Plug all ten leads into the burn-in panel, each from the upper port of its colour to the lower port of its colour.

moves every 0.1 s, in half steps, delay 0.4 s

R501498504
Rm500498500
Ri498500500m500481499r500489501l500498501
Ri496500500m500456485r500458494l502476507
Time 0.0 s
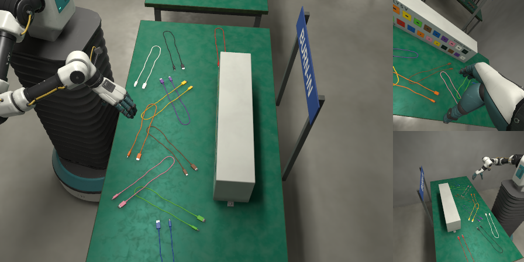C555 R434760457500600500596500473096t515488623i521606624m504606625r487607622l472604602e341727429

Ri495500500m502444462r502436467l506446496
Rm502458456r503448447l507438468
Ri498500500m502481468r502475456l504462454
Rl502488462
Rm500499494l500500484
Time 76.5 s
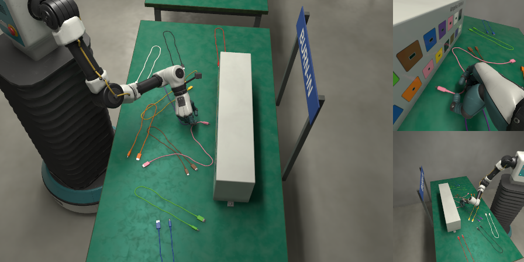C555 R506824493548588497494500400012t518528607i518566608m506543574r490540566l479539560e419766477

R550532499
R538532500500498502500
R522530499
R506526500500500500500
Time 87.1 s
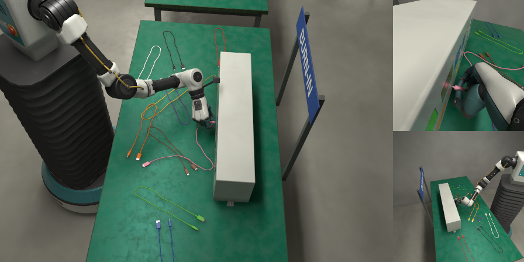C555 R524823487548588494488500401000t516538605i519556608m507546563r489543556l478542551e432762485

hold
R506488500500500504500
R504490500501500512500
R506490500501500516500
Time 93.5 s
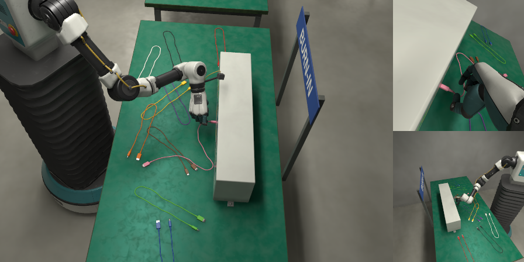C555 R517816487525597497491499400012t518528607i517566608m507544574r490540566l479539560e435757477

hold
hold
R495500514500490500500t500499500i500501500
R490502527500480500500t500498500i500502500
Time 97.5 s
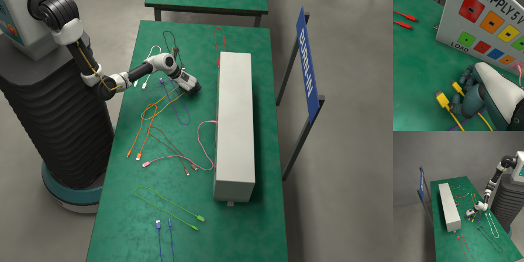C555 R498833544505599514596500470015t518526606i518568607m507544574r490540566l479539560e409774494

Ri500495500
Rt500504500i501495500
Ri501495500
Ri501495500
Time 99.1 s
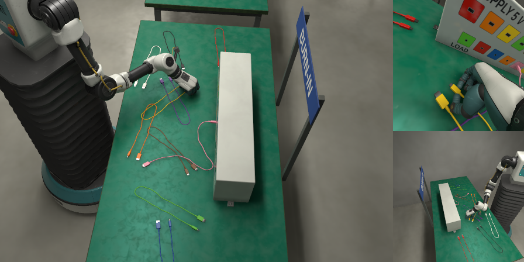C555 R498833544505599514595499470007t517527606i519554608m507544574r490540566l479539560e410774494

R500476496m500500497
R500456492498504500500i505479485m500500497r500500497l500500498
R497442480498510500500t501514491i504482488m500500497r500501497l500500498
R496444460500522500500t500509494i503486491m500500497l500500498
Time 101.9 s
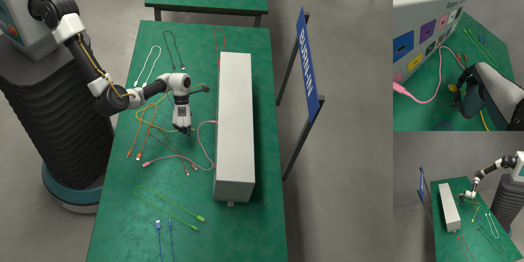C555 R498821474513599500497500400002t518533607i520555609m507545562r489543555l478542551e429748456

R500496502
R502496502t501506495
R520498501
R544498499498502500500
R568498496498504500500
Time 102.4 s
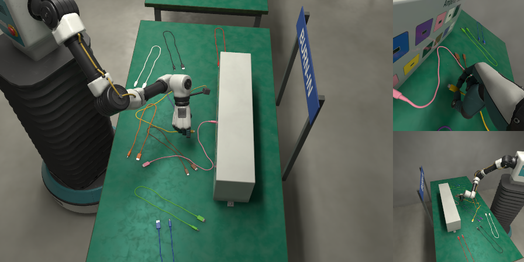C555 R498821474513599500495500400002t518533607i520555609m507545562r489543555l478542551e429748456

R582496497500504502500t501508495i502486491
R572496498t501510493i502484489
R554496499t501513491i503482487
R534496498t501516489i505481485
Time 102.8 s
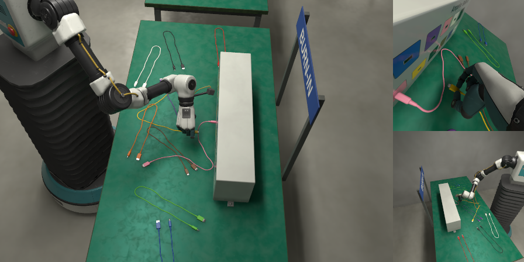C555 R502822473513599499495500400002t518533607i520555609m507545562r489543555l478542551e431750459

R524496499t501512491i504483488
R514496499t500508494i503487492
R508496500t499507494
Rt499509493i503486490
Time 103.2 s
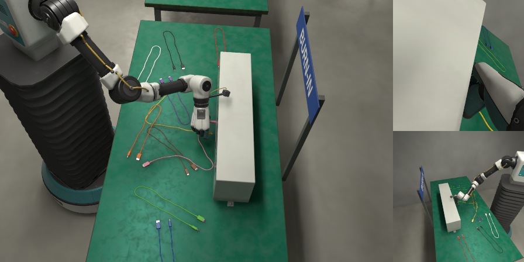C555 R518822472512599499493500400003t519532608i519555609m507545562r489543555l478542551e438753472

Rt500512492i504483488
Rt501514490i505481486
Rt501516489i505479484
Rt501518487i505478482
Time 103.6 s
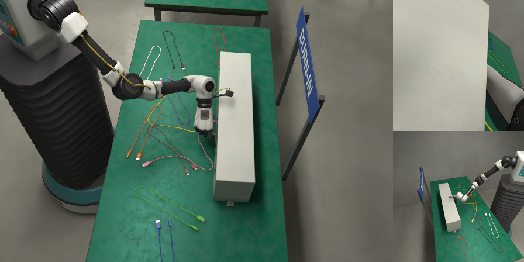C555 R520822472512599499493500400003t519533607i518555609m507545562r489543555l478542551e440753477

Rt502519486i506477481
hold
hold
hold
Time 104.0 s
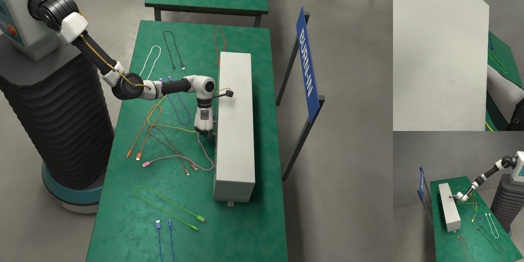C555 R520822472512599499493500400002t518533607i518555609m507545562r489543555l478542551e440753477

hold
hold
hold
R502496500
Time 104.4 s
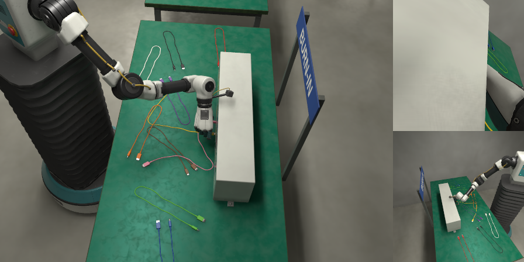C555 R520822472512599499493500400002t519533608i518555609m507545562r489543555l478542551e440753477

hold
hold
hold
R496494502
R492496502
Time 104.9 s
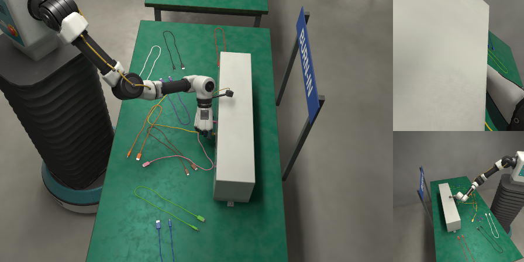C555 R520822472512599499493500400002t519533608i518555609m507545562r489543555l478542551e440753477

hold
R494496500t500516488i505480485
R498494500t499511491i504484488m500501499r500501499l500501499
R500496500t498507493i503487491
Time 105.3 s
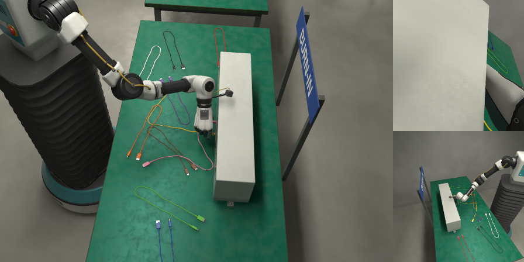C555 R520822472512599499493500400002t519533608i519555609m507545562r489543555l478542551e440753477

R504496502
R506496502m500500501l501499501
hold
Rt499508493i503486490m500499501r500500501
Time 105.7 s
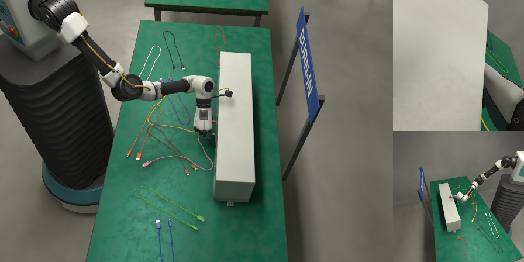C555 R520822472512599499493500400003t519533608i518555609m507545562r489543555l478542550e439753476

Rt500510492i504483488
Rt500512491i504481486
Rt500514490i504480485
R502496502t501518488i505477482
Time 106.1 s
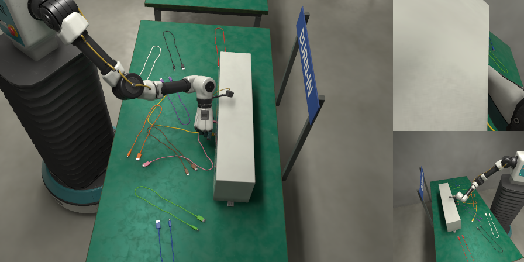C555 R520822472512599499493500400003t518533607i518556609m507546562r490544555l478542550e440753477

R504496500t501519487i505476481
hold
hold
Ri505476480
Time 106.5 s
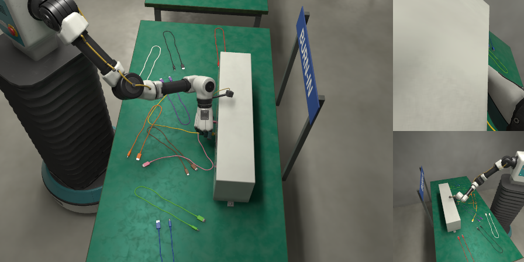C555 R520822472512599499493500400002t518533607i519555609m507545563r490544556l478542551e440753477

hold
hold
R496496504
R490496503
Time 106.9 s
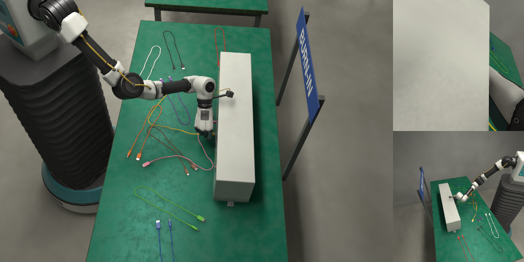C555 R520822472512599499493500400002t516534607i519556610m507545563r490544556l478542551e440753478

R490496503500504506500
R494494502499506510500t503514490i505479482
R500494502t503510493i504483486m500501499r500500499l500501499
R500496502t502506495i503486489
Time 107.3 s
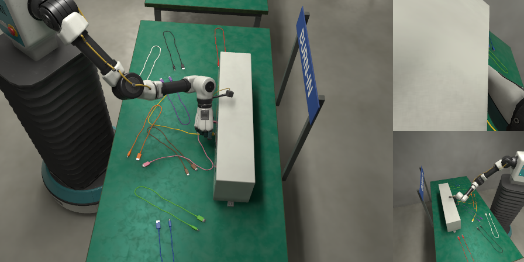C555 R520822472512599499493500400002t516534607i519555610m507545563r490544556l478542551e440753477

R502496500
R504496500t500507494i503487491l501500500
hold
R500496502500500500500i502489494m500499501r500500501
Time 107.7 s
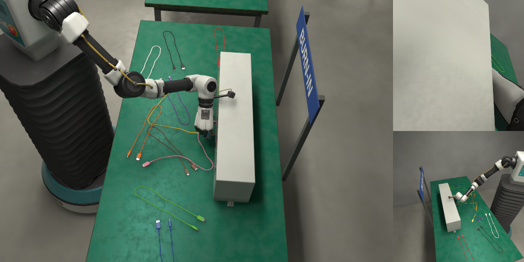C555 R520822472508600499490499400002t517533608i518555610m507545562r490544555l478542550e441753479

Rt500511491i503487492l500499501
Rt500513490i503485491
R500496502t499511491i502487493
Rt500514489i503486491
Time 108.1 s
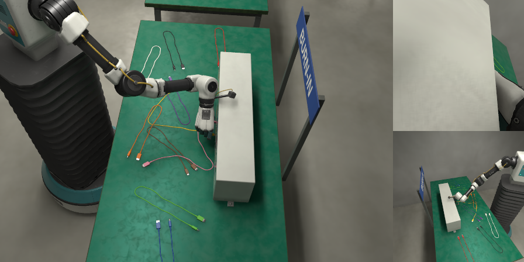C555 R520822472508600498490499400003t518532609i519554607m507546562r490543555l478543550e442753481

Rt500517487i503483489
R502496502t501519485i504482488
R504496500t501522482i504482488
Rt502517487i500495501
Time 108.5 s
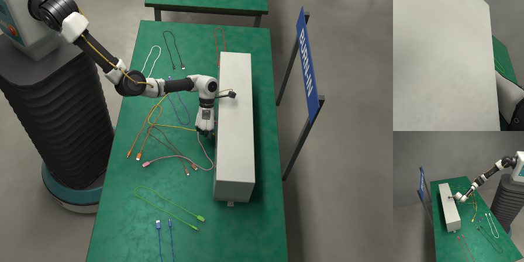C555 R520822472507600499490499400003t518532609i519553607m507545562r490543556l478542551e442753481

Rt503522486i500496504
Rt504523485
R496496502t503518489i500500505
Rt502506496i498508509m500500502r500499502l501500501
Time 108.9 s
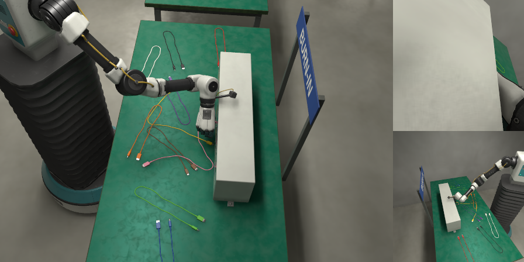C555 R521822472507600499490499400000t517536606i523539595m507545562r490543556l478542551e442753482

Rt501502498i497511511m500499505r500498504l501499504
Rm500499507r500498506l501498505
Rm499499507r500498505l501498505
Ri498508508r500499504
Rt501503497m500500503l500500502
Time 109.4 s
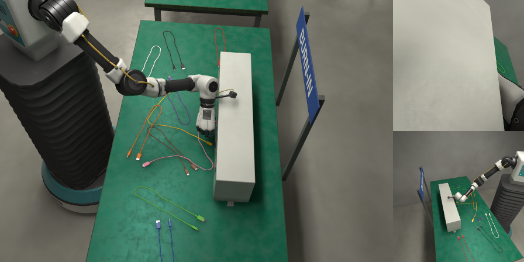C555 R521822472507600499490499400000t517537608i522540597m507545563r490543556l478542551e442753482

Ri498508508m500500502r500500502l500500502
Rm500500502r500500502
Rm500500502
hold
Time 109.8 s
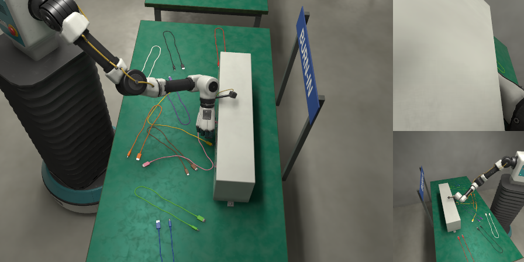C555 R521822472507600499490499400000t516536609i521543600m506543571r490540563l479539557e442753482

Rr500500501l500500501
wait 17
R494482504
R486470505i498507507
R466472504500498498500t502502497i498509508
R444484503500496496500i498511508
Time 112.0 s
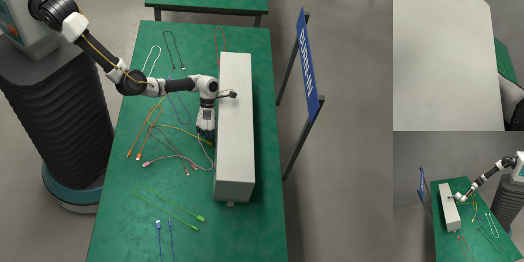C555 R521822472507600499490499400000t516536609i521543600m506543574r490540566l478539560e442753482

R424494503500494494500t501494498i496520508
R416498505500494494500t501503497i497512507
R426500503500496496500t500493499i498514502
R448498503500498498500t500494499
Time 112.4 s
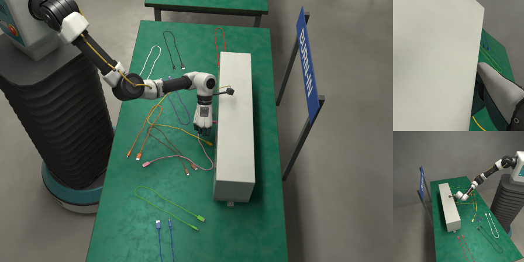C555 R518818473508600499491499400000t516536609i521543600m506543574r490540566l478539560e440752475

R474498502
R492498503500500500500
hold
hold
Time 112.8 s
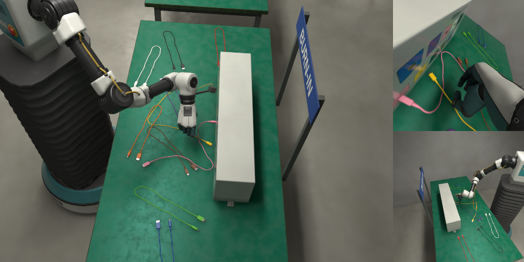C555 R502818473513599499495500400005t517533607i518562608m506543574r490540566l478539560e433747458

hold
R504476496500500492500t500498500i500502500
R513458489499498482500
R521462483498498472500t500498500
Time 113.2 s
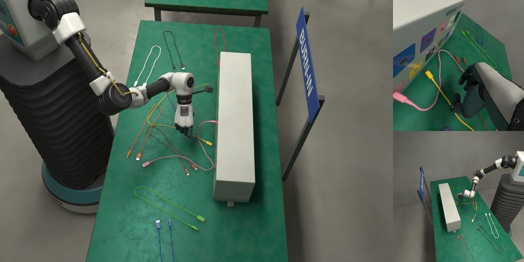C555 R500818473513599499495500400012t517528606i518566608m506543574r490540566l478539560e432746456

R523486481498498468500
R525518480498498464500
R525542480498498466500
R519552487500500474500
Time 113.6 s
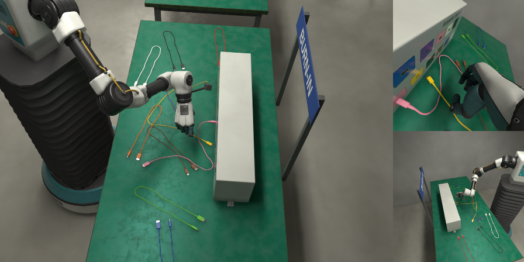C555 R502815472519598499495500400014t517526606i518568608m506543574r490540566l478539560e433740452

R510546493499500482500
R504528498
R500510502
hold
